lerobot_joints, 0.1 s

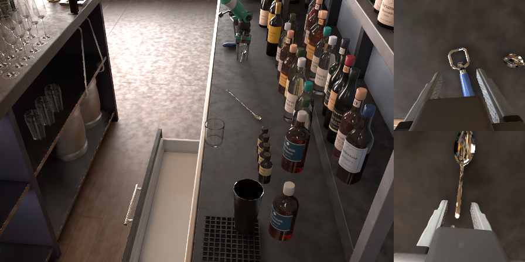R joints -25 6 40 0 -46 -50, 193 -111 882, 0 0 -100, 96 -26 0, 40. L joints -29 -8 67 0 -49 35, 193 94 917, 16 -9 -98, 10 -99 10, 60. Torso joints 614. Base. Camera -167 -2092 1880, 4 80 -60, 100 -5 0
{"right_j1.pos": -24.5, "right_j2.pos": 6.2, "right_j3.pos": 40.0, "right_j4.pos": 0.0, "right_j5.pos": -46.2, "right_j6.pos": -50.2, "right_grip.pos": 50, "left_j1.pos": -28.8, "left_j2.pos": -8.1, "left_j3.pos": 67.4, "left_j4.pos": -0.2, "left_j5.pos": -48.7, "left_j6.pos": 34.9, "left_grip.pos": 75, "t1.pos": 613.9, "forward.pos": 0.0, "left.pos": 0.0, "turn_left.pos": 0.0}

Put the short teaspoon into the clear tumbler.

{"right_j1.pos": -24.5, "right_j2.pos": 6.3, "right_j3.pos": 39.4, "right_j4.pos": -0.1, "right_j5.pos": -45.9, "right_j6.pos": -50.2, "right_grip.pos": 50, "left_j1.pos": -37.5, "left_j2.pos": -9.0, "left_j3.pos": 67.8, "left_j4.pos": -0.2, "left_j5.pos": -51.2, "left_j6.pos": 46.2, "left_grip.pos": 75, "t1.pos": 613.6, "forward.pos": 0.1, "left.pos": 0.0, "turn_left.pos": 0.0}
